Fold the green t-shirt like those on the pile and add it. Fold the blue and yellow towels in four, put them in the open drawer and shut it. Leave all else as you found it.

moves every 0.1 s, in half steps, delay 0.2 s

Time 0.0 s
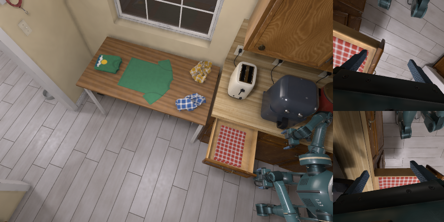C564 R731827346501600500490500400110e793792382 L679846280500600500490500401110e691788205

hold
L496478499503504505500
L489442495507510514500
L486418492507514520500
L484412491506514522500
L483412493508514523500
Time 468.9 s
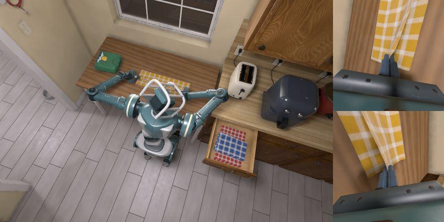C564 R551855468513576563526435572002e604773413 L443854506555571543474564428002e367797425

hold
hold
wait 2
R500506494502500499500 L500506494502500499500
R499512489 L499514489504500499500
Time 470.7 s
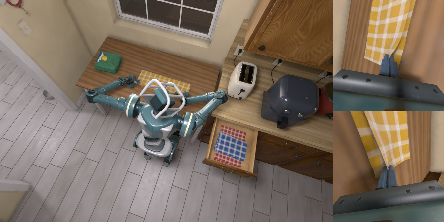C564 R551861462515573567525432569002e606781414 L443862500557568547475568431002e366797420

hold
hold
hold
hold
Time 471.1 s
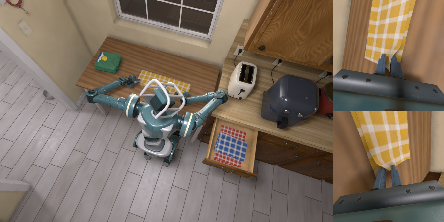C564 R551861462515573567525432569015e606781414 L443862500556568547475569432016e366797420

hold
R497486487 L490486491
R495472474 L480474482
R492466467 L473468476e492512446
R494466469500500500503 L475468479e493514448
R494466476497494497500 L480466482499506504500e495504464
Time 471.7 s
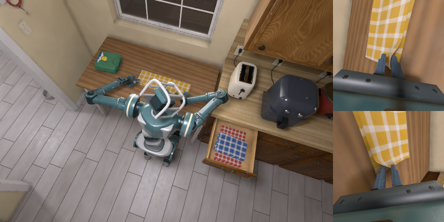C564 R550857458515573567525432569015e606778413 L439857497556568548475569432016e364798413

R494468484495490495504 L484466483500510508504e498502475
R496480493497492497500 L486466484501512511500
R499492498 L487466488502512509500
L491480494500508506500
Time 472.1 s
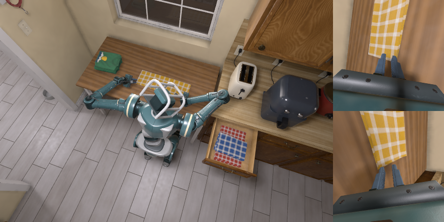C564 R549850454513574566520433571019e607772410 L435850493556570545468568434020e364800406

hold
L500500500
hold
hold
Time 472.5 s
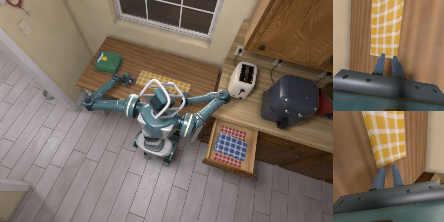C564 R549850454513574566520433572019e607772409 L434847492555572543464567435020e363800405

hold
R489496510493488494504 L519492515500512506503
R476492519489476489506 L538486529500522515504
R470490525487472486500 L546482535497526518500
R472492521487472486500e475464510 L545482533497526518500
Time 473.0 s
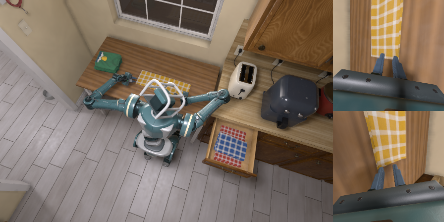C564 R547849456510576564510435576025e605769410 L438845495555574538455565439024e364798412

R474490520489472489500e474464505 L545482533500528516500
R474490520489472489504 L545482535500528516500
R473490522487472488500 L545482535500526516500
R473490522487472488500 L543482534498526516503
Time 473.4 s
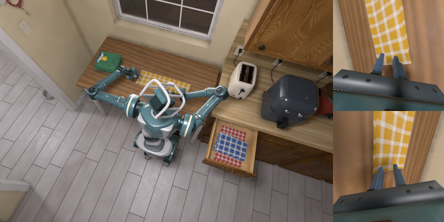C564 R541847461505581558488443581029e600762412 L448842502551582527435557449024e369795431

R473490522489472489500 L543482534497526518500
R472492521489470487500 L545482533499526518500
R466496520487470486500 L551488526500526516500
R458500518487472486504 L555496519500526516500
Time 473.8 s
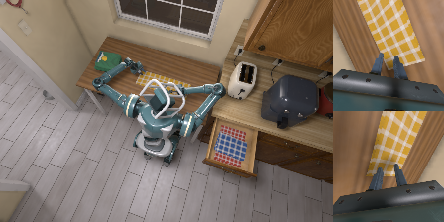C564 R535845465501586551466453581029e594757415 L457838510544588516420547463027e379791448

R452502516487472488500 L558500515500526516500e561472560
R452504516489472489500 L560498516499526518500e566472557
R452504516489472487500 L560496516499526518500
R452502516487472486500 L560498516498526516500
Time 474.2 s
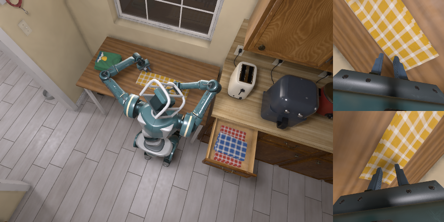C564 R526846469500591542445464576033e584756421 L470837513535593508409536480027e392786461

R452502516487472488500e453506527 L560496516498526516500
R452502516489472489503 L560496516500526516500
R454502517489472489500 L558498515500526516500
R454504517487472488500 L556500515500526516503
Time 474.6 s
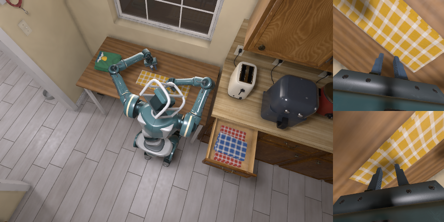C564 R515846473500594533428477565036e574757427 L483836517523597501403523498027e409783471

R454510517489472489500 L553508504500524516500
R454516517490474489500 L550516491500524516500
R454518517490476489500 L550518484498522514500
R456520517490476489503 L550518484498522514500
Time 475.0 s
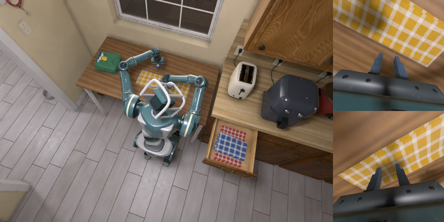C564 R505848477503597525414489550036e565763432 L494838517511599497402511516030e426782476

R456520517490478489500 L548518484500522515500
R459518516490480491500 L545518485501520513500
R473512509495486495500 L529512491500512508500
hold
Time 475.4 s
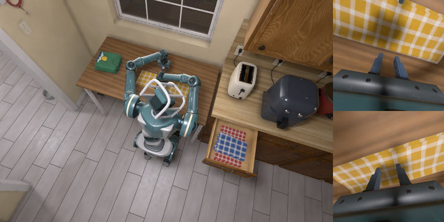C564 R496852480507598518407500536039e553770437 L505842514500600496405501532030e440782478

hold
R502498501500500500500
hold
R500500500
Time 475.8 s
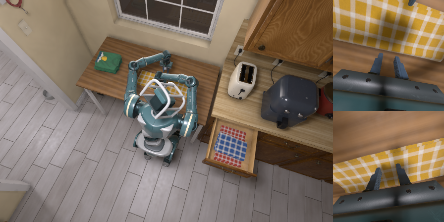C564 R495853481507598518406501533039e552771437 L506842513498600495406500534030e442783478

R500504500
R498514499
R498526499
R498532501
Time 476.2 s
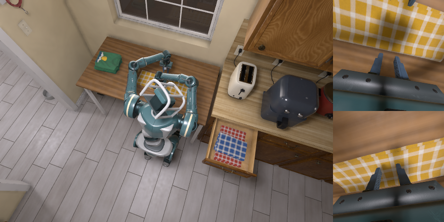C564 R495854481507598518406501533039e552772438 L506842513498600495406500533030e441783478

R498534501
R498534499
R498530499
R498518499499502502500
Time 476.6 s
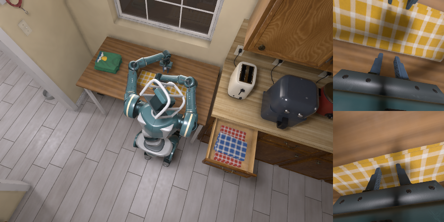C564 R494861481507598518406501533039e551776439 L506842513498600495406500533030e441783478

hold
L501500498
hold
R500500500
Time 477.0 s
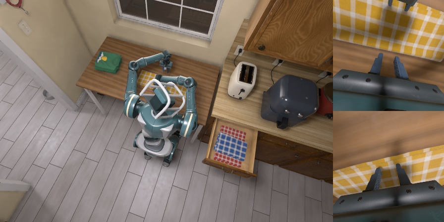C564 R494864481506598517406500534039e550777439 L506842513498600495406500533030e441783478

R500504500
R500506500
R500508500502498501500
R500508500
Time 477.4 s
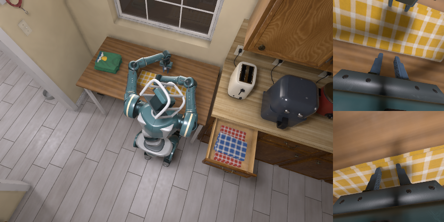C564 R494864481506598517406500534039e550778439 L506842513498600495406500533030e441783478

R500508500
R500508500
R500508500e503514503
R500508500e505518503
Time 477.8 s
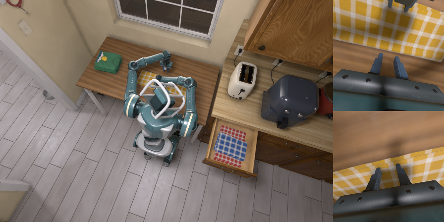C564 R494866481506598518406500533039e550779439 L506842513498600495406500533030e441783478

R502508501e503514503
R502508501501500498500e499508502
R500500500500500500500e500500500
Re498496499
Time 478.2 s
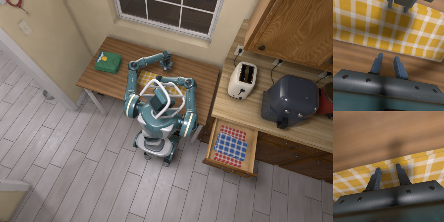C564 R494867481506598519406500533039e551781440 L506842513498600496406500533030e441783478

hold
hold
hold
hold
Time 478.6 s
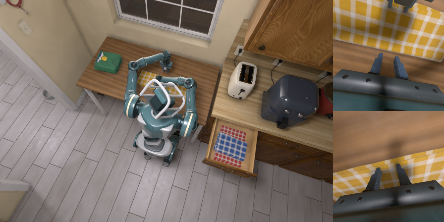C564 R494867481506598518406500533039e551780440 L506842513498600495406500533030e441783478

R501502498500500500495
hold
R502504501
hold
R499506502500500500495
hold
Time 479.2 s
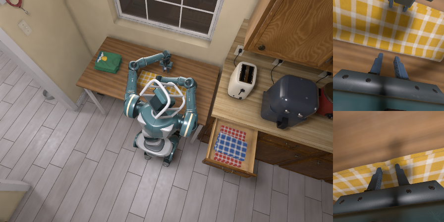C564 R494867480506598518406500533034e551780440 L506842513498600496406500533030e441783478

hold
hold
R500506500500500500495
hold
hold
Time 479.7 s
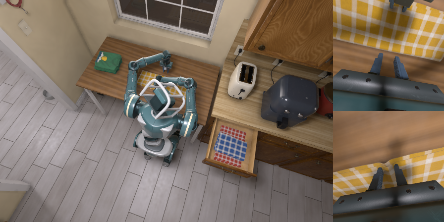C564 R494867481506598518406500533025e551781440 L506842513498600496406500533030e441783478

hold
R500504500500500500495
R500506500
hold
hold
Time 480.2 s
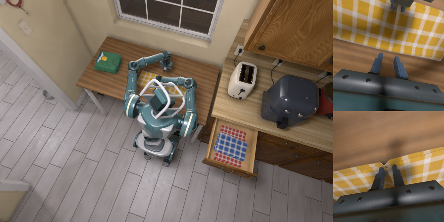C564 R494867481506598519406500534020e551780440 L506842513498600496406500533030e441783478

R500506500500500500495
hold
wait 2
R502506501498500499494
hold
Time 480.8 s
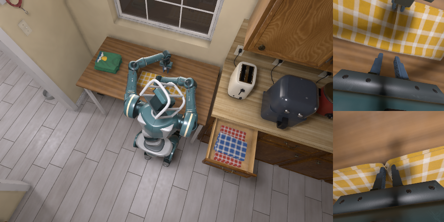C564 R494867481506598519406500534016e551780440 L506842513498600496406500533030e441783478

hold
hold
R501508498500500500495
R501506498500500500495
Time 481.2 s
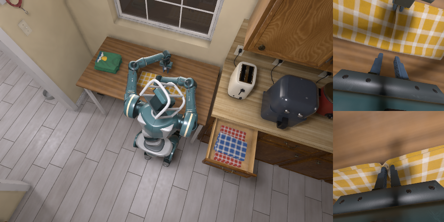C564 R494867481506598518406500534010e551781440 L506842513498600496406500533030e441783478

hold
R502508499
hold
R502506499
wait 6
R501508498
hold
hold
hold
R502506499
hold
hold
hold
hold
R500508500
hold
R501506498
hold
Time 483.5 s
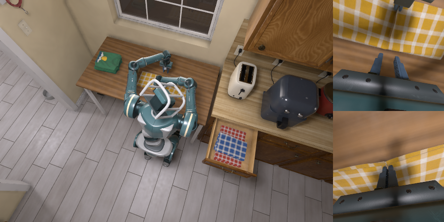C564 R494867481506598518406500534003e551781440 L506842513498600496406500533030e441783478

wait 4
R500508500
hold
hold
R501506498
hold
hold
hold
R500508500
hold
hold
R501506498
hold
hold
hold
R500508500
hold
hold
R501506498
hold
hold
hold
R500508500
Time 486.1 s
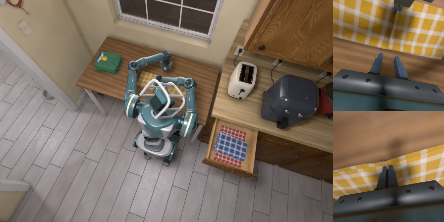C564 R494867481506598518406500534003e551781440 L506842513498600496406500533030e441783478

hold
hold
R501506498
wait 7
R500496500505500497500
R502490501509500496500
R501486502511500497500
R500482500509500496500
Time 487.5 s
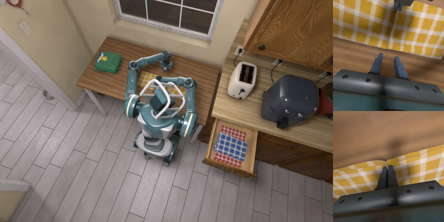C564 R494866481508597522406500534003e551779439 L506842513498600495406500533030e441783478

R499482502510500494500
R499480502512500495500e501492498
R501482502511500497500e506498500
R501482502509500496500e507494498
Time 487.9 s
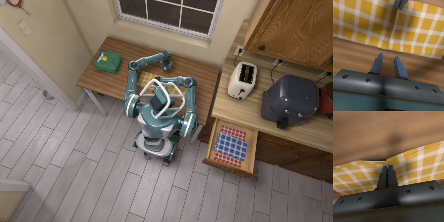C564 R494862481511595529406501534003e550776439 L506842513498600495406500533030e441783478

R500488500
hold
hold
hold
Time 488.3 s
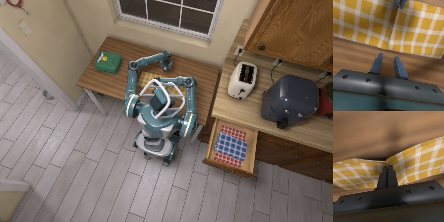C564 R494860481513593533406501534003e550775438 L506842513498600495406500533030e441783478

R499492502506500500500
R499482504513500497500
R501478504514500495500
R501480502514500495500
R501480502514500495500
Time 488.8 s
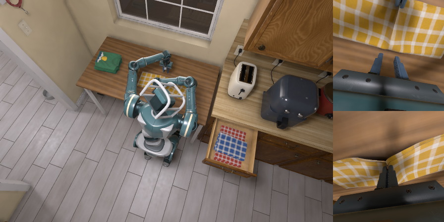C564 R494856482514591540406500534003e549772438 L506842513498600495406500533030e441783478

R501480504514500495500
R501480504514500495500
R501480502511500497500e501494498
R500486500507500498500e504502501
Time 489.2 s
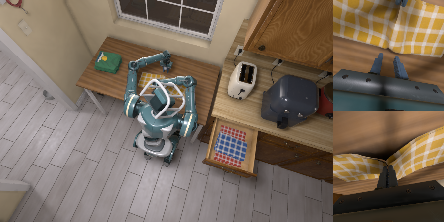C564 R494853482517586548406500533003e548768436 L506842513498600495406500533030e441783478

hold
hold
hold
hold
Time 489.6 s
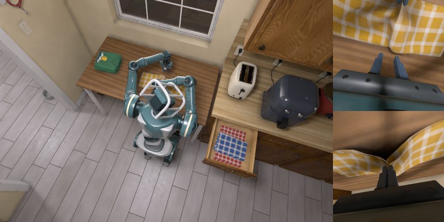C564 R494850483518584551406500534003e548768436 L506842513498600495406500533030e441783478

hold
L497512497500500500503
L493526494500500500504
L492532492
L492530492
L492530492
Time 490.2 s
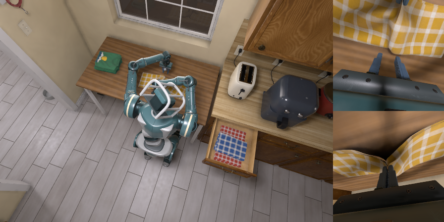C564 R494851483518584551406500533003e548768436 L505846512498600495406500534034e440785478

L494528492
L497518495500500500503
L499506498
hold
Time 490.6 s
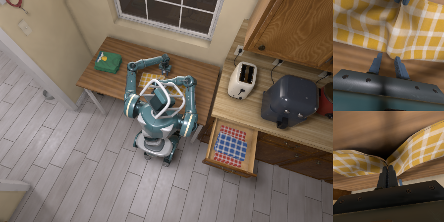C564 R494851483518584551406500533003e548768436 L504852511498600495406500534037e438787479

hold
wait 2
L501500502
hold
hold
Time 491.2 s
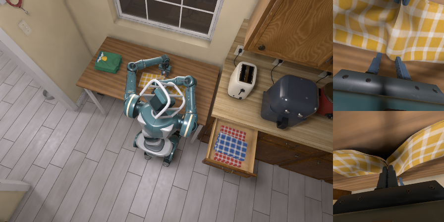C564 R494850483518584551406500534003e548768436 L504852511498600496406500533037e438787479

L500500500
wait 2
L499506498
L500512494500500500497
L498516493
L498516493
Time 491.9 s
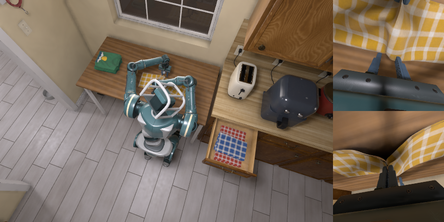C564 R494850483518584551406500534003e548768436 L504854510498600495406500534034e438788479

L499516496
L501516498
L500516500
L500516500
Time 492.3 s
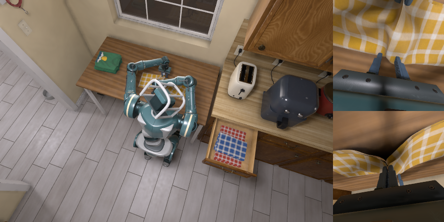C564 R494850483518584551406500534003e548768436 L504857509498600495406500533034e437789479

L500516500
L500514500
L498514499
L499516498
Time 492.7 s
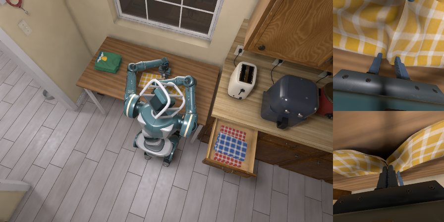C564 R494851483518584551406500534003e548768436 L503860509498600495406500534034e438791479

L501516498
L500514500
L500508500
hold
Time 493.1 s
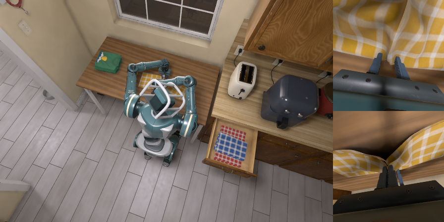C564 R494850483518584551406500534003e548768436 L503863509498600495406500534034e438792479

hold
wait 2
L499502502498500501490
L499504502498500501490
L500504500500500500490
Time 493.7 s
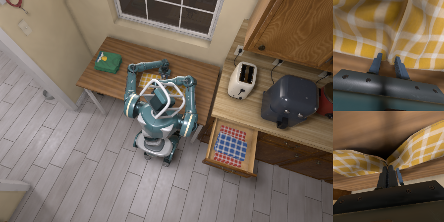C564 R494850483518584551406500534003e548768436 L503864509498600494406500534026e438793479

L500504500500500500490
L500502500500500500490
L500502500500500500493
L500500500500500500495
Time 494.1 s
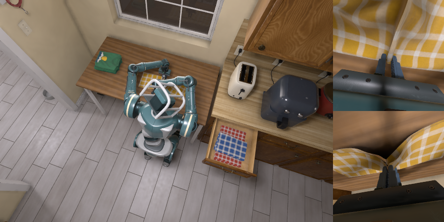C564 R494851483518584551406500534003e548768436 L503864509498600494406500534011e438793479

hold
hold
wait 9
L500500500501500498514
L500502500502500499531
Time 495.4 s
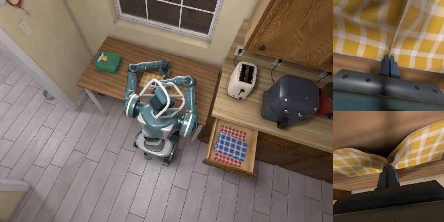C564 R494850483518584551406500534003e548768436 L503864509498600494406500534003e438793479

hold
hold
hold
hold
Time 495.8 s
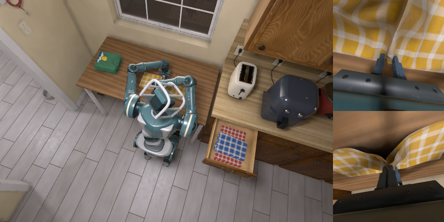C564 R494850483518584551406500533003e548768436 L503865509498600495406500534031e438793479

hold
L500494500
L500488500
L500486500
L502488501498500499503
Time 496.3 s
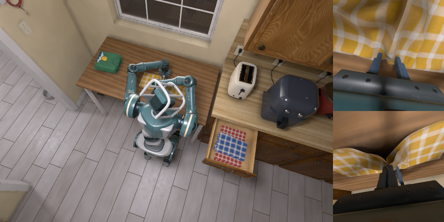C564 R494851483518584551406500534003e548768436 L503864509498600495406500534034e438793479

L504492499
L507496498500500500504
L507500496
L507502498
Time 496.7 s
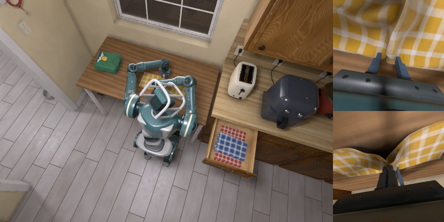C564 R494850483518584551406500534003e548768436 L504862509499600495406500534040e438792479

L504506499
L502508501
L500512500
L500512500
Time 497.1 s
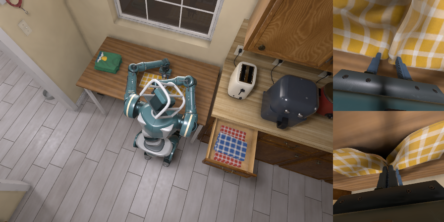C564 R494850483518584551406500534003e548768436 L505862509498600495406500534040e439792479

L500512500
L500510500
hold
L500502500
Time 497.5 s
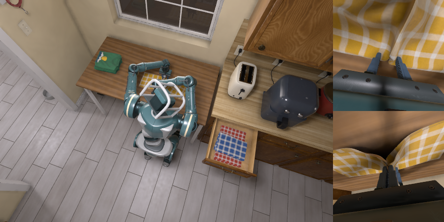C564 R494850483518584551406500534003e548768436 L505865509498600495406500534040e439794479

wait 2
L498502499500500500491
L498504501500500500490
L496504501500500500490
L498502501500500500490
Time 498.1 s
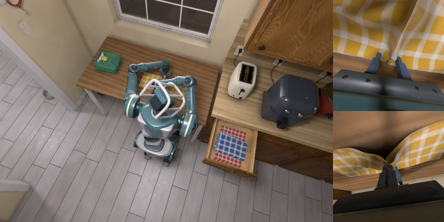C564 R494850483518584551406500534003e548768436 L505865508498600495406500534031e439794479

hold
L498500501500500500492
hold
hold
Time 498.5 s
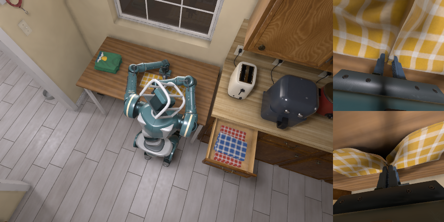C564 R494850483518584551406500534003e548768436 L504866509498600495406500534016e439794479

L498502499
hold
L500496500
L500490500
